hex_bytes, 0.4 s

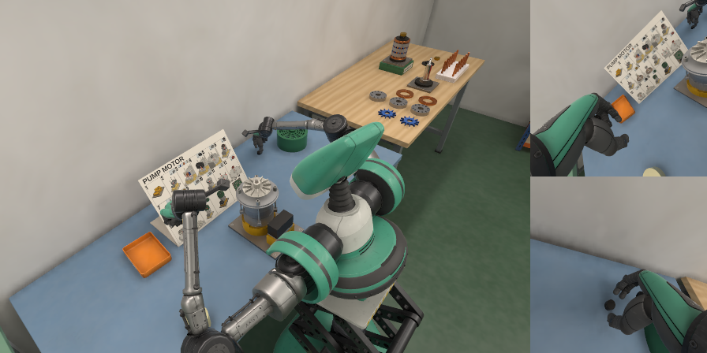R -60 1020 1363, 1 100 0, -33 0 94, 35, tips 15 22 124, 24 72 125, 6 72 125, -10 40 66, -22 39 60. L -237 724 610, 1 100 0, 63 -1 -78, 14, tips 15 -27 124, 15 -68 126, 6 -44 74, -10 -40 66, -21 -40 59. Base. Camera 1056, -2 66 75, 100 3 0

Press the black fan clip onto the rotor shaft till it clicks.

80E812871800800800A0F800800800800800800800800800800800800800800800800800800800800800D96800800800800800800800800800800800800800800800800800800
